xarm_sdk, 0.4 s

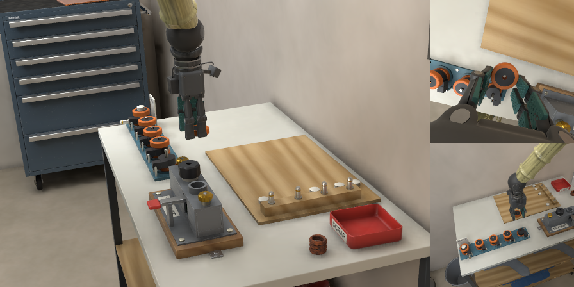R 718 -68 110, 0 0 -100, -4 -100 0, 49. Camera 311 -1546 686, 28 88 -38, 95 -32 -6
arm.set_servo_cartesian([718.4, -67.6, 109.8, -179.9, -0.2, -2.5])
arm.set_gripper_position(368)

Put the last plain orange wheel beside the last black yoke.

arm.set_servo_cartesian([677.8, -58.0, 105.9, -180.0, 0.3, -2.5])
arm.set_gripper_position(295)
